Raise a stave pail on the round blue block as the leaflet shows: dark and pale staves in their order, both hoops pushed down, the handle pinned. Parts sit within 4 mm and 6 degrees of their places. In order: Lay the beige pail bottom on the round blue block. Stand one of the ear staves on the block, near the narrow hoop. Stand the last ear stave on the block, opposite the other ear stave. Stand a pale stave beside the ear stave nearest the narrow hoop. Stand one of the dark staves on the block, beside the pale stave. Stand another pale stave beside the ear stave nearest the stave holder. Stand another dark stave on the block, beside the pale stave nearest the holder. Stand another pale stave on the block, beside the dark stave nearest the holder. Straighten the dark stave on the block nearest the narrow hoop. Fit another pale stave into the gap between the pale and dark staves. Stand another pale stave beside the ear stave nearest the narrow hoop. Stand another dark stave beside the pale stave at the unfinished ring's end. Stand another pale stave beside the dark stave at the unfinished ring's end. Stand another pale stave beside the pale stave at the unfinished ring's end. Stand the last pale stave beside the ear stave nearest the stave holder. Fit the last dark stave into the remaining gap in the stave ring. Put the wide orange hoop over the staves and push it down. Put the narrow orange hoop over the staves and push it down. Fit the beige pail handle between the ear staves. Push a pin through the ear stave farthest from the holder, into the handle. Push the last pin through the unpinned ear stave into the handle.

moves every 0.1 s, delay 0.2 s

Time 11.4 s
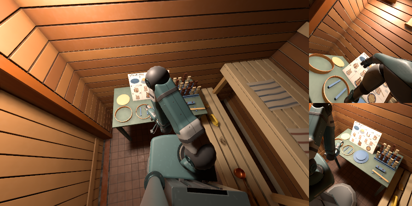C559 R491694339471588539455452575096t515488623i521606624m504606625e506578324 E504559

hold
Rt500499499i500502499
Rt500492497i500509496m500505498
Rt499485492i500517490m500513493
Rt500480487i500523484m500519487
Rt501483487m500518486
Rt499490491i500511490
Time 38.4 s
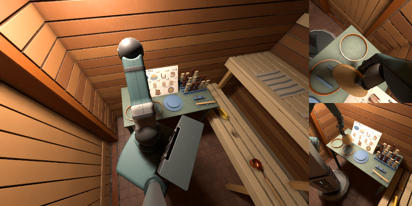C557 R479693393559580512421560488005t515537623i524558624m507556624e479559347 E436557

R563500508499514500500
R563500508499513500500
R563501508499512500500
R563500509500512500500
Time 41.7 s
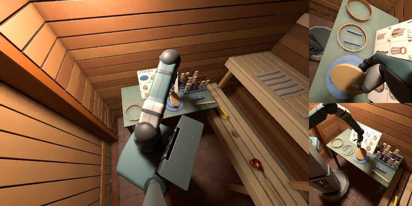C557 R545704402558580483423560523031t515524624i524570625m507570626e520576356 E436557

R488526505
R492525503
R494524502
R496521501
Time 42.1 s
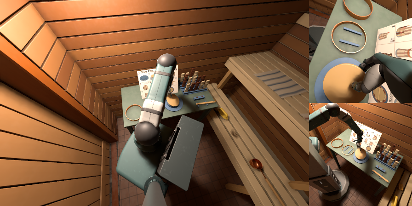C557 R539714405558580483423560522031t515524624i524570625m507570626e517584360 E436557

R497518500
R495512501
R491508501
R489504501
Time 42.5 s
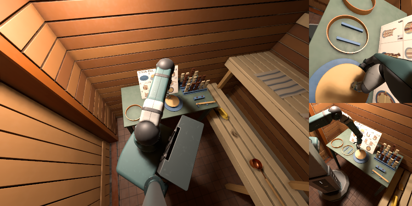C557 R537724405558580483423560522031t515524624i524570625m507570626e517592363 E436557

R488501502
R489500502
R490500501
hold
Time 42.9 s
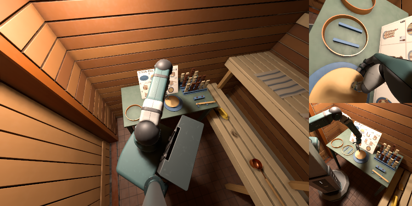C557 R532726406558580483423560522031t515524624i524570625m507570626e514594364 E436557

R498500500
hold
hold
R500498497500497500500
R501495494500493500500
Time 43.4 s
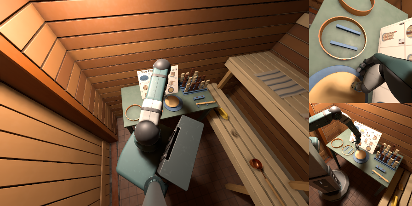C557 R530726406558580483423560522031t515524624i524570625m507570626e512594364 E436557

R501494491500491500500
R502494491500491500500
R505495493500493500500
R508497495500496500500
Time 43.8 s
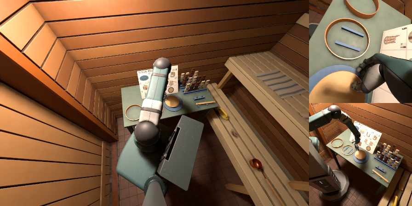C557 R530724404559580490421560514031t515524624i524570625m507570626e513590363 E436557

R510499497500498500500
R511500498
R508500499
R505500499
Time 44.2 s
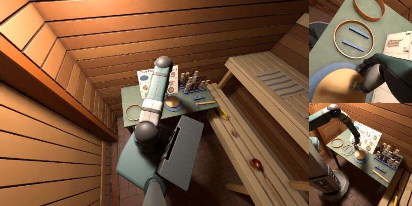C557 R534723402560580493421560509031t515524624i524570625m507570626e515588362 E436557

hold
R501500500
Rm500500499
hold
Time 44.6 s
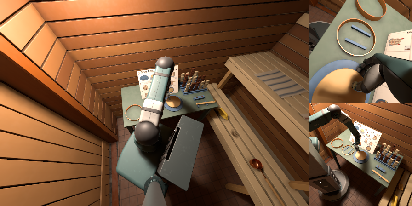C557 R536723402560580493421560509031t515524624i524570625m507570626e516589362 E436557

hold
R497500500
R494501501
R495504501
R497506500
R499504500
